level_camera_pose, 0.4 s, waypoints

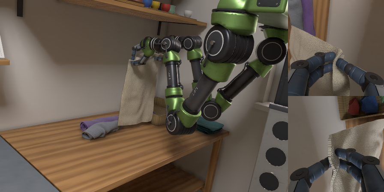R 89 117 1446, -54 69 49, 46 73 -51, 0, tips 0 -5 142, 12 6 144, -12 6 144. L -34 139 1313, -54 68 50, -53 -73 43, 0, tips 0 8 142, 12 -9 145, -12 -10 145. Base. Camera 533, 3 23 97, 99 -13 0
R522529612446569549546573449000t500500500i500500500m500500500 L491535578446568550447427543000t500500500i500500500m500500500 B500500500

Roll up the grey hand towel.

R521529610447569549547572449000t500517490i500487494m500486493 L490535577447568550446427542000t500482490i500516492m500516493 B499494500
